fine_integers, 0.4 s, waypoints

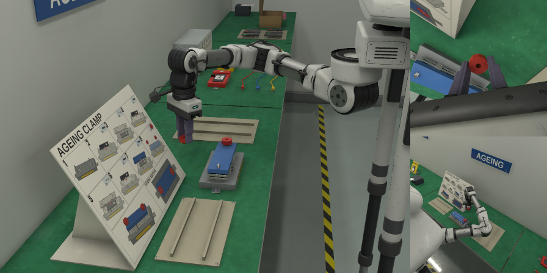R 694 71 98, 1 0 -100, 74 -68 1, 30. Base. Camera 361 1310 657, 20 -89 -40, -98 -21 -2
69403,7115,9820,28745,12614,127,2970,0,0,0

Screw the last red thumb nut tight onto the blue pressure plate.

60000,14202,9547,25447,18545,64,1875,-4,6,0
